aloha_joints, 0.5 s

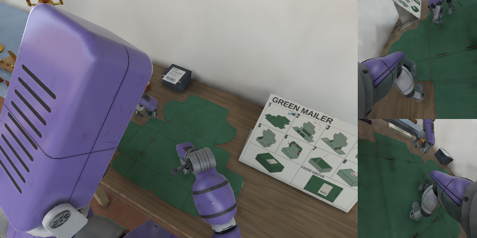R joints 60 35 -37 119 45 -78 5, 476 -76 18, 0 -1 -100, 71 71 0, 25, tips 16 20 107, 17 74 108, 6 44 74, -10 40 66. L joints 83 35 -43 77 75 -76 -41, 595 165 24, -3 7 -100, -42 91 7, 7, tips 16 -19 107, 20 -39 79, 6 -43 74, -10 -40 66. Torso joints 354. Base. Camera 88 -220 788, 58 26 -77, 48 -88 6
[1.451, 0.603, -0.755, 1.336, 1.311, -1.328, -0.707, 0.07, 0.016, -0.019, 0.107, 0.020, -0.039, 0.079, 0.006, -0.043, 0.074, -0.010, -0.040, 0.066, 1.042, 0.603, -0.645, 2.072, 0.779, -1.358, 0.092, 0.26, 0.016, 0.020, 0.107, 0.017, 0.074, 0.108, 0.006, 0.044, 0.074, -0.010, 0.040, 0.066, 0.354, 0.000, 0.000, 0.000]

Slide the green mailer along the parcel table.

[1.452, 0.602, -0.756, 1.332, 1.311, -1.328, -0.709, 0.05, 0.016, -0.019, 0.107, 0.020, -0.035, 0.073, 0.006, -0.043, 0.074, -0.010, -0.040, 0.066, 1.004, 0.602, -0.658, 2.025, 0.754, -1.292, 0.058, 0.26, 0.016, 0.019, 0.107, 0.016, 0.074, 0.108, 0.006, 0.044, 0.074, -0.010, 0.040, 0.066, 0.354, 0.000, 0.000, 0.000]
